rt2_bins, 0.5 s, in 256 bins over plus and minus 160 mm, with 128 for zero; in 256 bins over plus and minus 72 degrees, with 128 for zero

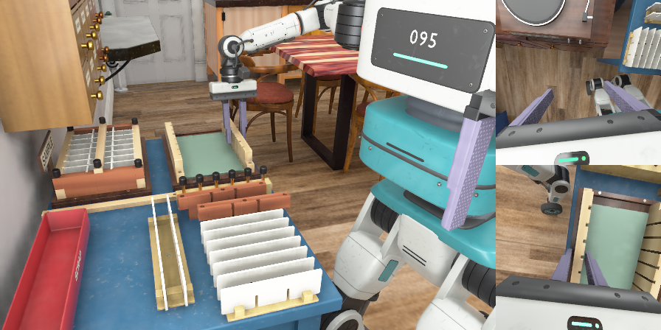R 190 -540 791, 4 17 -98, 97 -22 0, 33. L 330 290 1029, 0 0 -100, 0 -100 0, 128. Base. Camera 676 406 1263, -43 -77 -47, -87 49 0

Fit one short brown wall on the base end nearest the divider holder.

0 141 155 174 126 128 145 190 128 128 128 128 128 128 0 128 128 128
